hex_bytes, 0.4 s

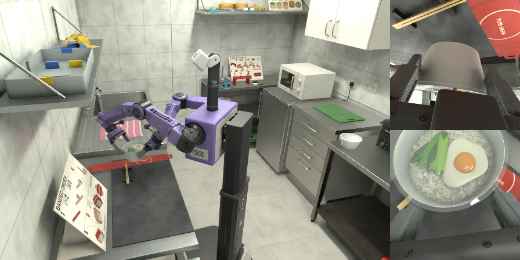R -285 839 1410, -60 77 22, 33 0 94, 94. L -403 840 1456, 60 76 -25, 39 0 92, 94. Base. Camera 986, 0 44 90, 100 -1 0

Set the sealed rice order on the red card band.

8008008008008008000008008008008008008000007E780175B
